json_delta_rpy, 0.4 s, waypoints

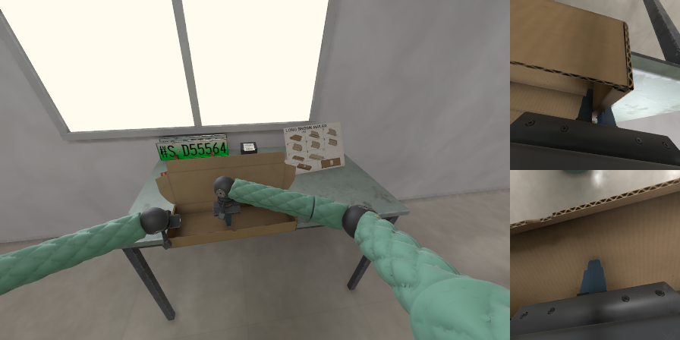R 730 29 875, 1 0 -100, -3 100 0, 0. L 740 270 895, 62 3 -78, -3 100 1, 9. Base. Camera 143 -10 1538, 83 -12 -55, -14 -99 0

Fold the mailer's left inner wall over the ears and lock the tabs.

{"right": {"position": {"x": 0.0, "y": -0.3, "z": -10.4}, "rotation": {"roll": -0.4, "pitch": 0.1, "yaw": 0.3}}, "left": {"position": {"x": 1.0, "y": -0.4, "z": -11.9}, "rotation": {"roll": -0.3, "pitch": 0.5, "yaw": 0.1}, "grip": 0.28}, "base": {"forward": -0.1, "left": 0.0, "turn_left": 0.0}}
